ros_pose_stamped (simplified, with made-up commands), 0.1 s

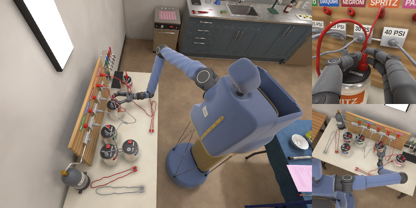R 699 -601 235, 99 -7 8, -7 -99 7, 9, tips 0 -16 176, 15 13 178, -15 17 178. Base. Camera 657 349 1460, -21 -53 -82, -95 29 6
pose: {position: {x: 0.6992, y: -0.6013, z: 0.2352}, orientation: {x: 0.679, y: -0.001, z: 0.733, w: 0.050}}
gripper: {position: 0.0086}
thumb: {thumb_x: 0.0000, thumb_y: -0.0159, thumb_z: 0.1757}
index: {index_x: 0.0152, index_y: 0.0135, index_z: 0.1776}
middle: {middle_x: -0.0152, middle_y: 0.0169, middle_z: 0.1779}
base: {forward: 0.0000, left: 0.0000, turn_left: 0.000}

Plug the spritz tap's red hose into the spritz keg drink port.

pose: {position: {x: 0.6969, y: -0.6006, z: 0.2226}, orientation: {x: 0.686, y: 0.002, z: 0.726, w: 0.051}}
gripper: {position: 0.0000}
thumb: {thumb_x: 0.0000, thumb_y: 0.0148, thumb_z: 0.1589}
index: {index_x: 0.0152, index_y: -0.0105, index_z: 0.1656}
middle: {middle_x: -0.0152, middle_y: -0.0101, middle_z: 0.1659}
base: {forward: -0.0001, left: 0.0000, turn_left: -0.001}
